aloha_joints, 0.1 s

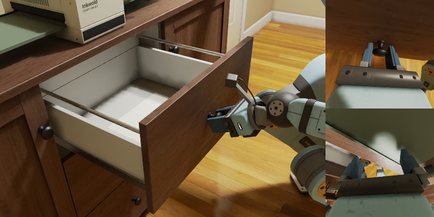R joints 82 39 -71 87 -97 103 -134, 669 -271 930, 0 0 -100, 0 -100 0, 94. L joints 40 55 -72 115 24 -23 35, 547 188 697, 61 -61 -50, -71 -71 0, 34. Torso joints 142. Camera 772 828 1186, -11 -82 -56, -99 16 -4
[0.700, 0.961, -1.255, 1.999, 0.427, -0.400, 0.611, 0.37, 1.423, 0.689, -1.239, 1.525, -1.698, 1.802, -2.338, 1.00, 0.142]

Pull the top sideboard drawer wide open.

[0.666, 1.021, -1.246, 2.041, 0.416, -0.380, 0.619, 0.00, 1.424, 0.688, -1.239, 1.527, -1.699, 1.803, -2.336, 1.00, 0.142]
